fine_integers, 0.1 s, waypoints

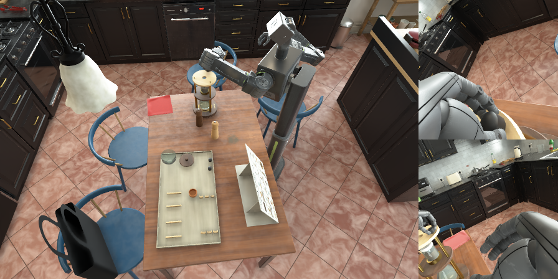R 301 -342 448, 8 86 -50, 100 -9 0, 27, tips 13 20 105, 18 59 106, 3 59 106, -11 60 102, -23 61 92. L 535 11 350, -1 1 -100, -100 5 1, 17, tips 15 -25 104, 20 -53 105, 5 -55 104, -8 -34 52, -17 -34 47. Base. Camera -268 1220 1516, 32 -49 -81, -84 -55 0
30102,-34185,44793,-16659,-15264,-9592,2712,1265,1952,10458,1771,5914,10567,300,5934,10578,-1061,5976,10247,-2315,6086,9222,53544,1084,35032,21666,-22710,-214,1652,1477,-2493,10385,1998,-5345,10466,483,-5465,10437,-805,-3373,5216,-1741,-3353,4712,0,0,0

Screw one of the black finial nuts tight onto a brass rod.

30136,-34206,44719,-16664,-15270,-9587,2774,1253,1857,10457,1863,5844,10568,303,5932,10575,-1057,5904,10236,-2310,6095,9222,53543,1121,35161,10094,-29703,-176,236,1167,-3803,9976,1916,-4737,10281,497,-4873,10248,-802,-3374,4961,-1765,-3330,4405,-13,13,1
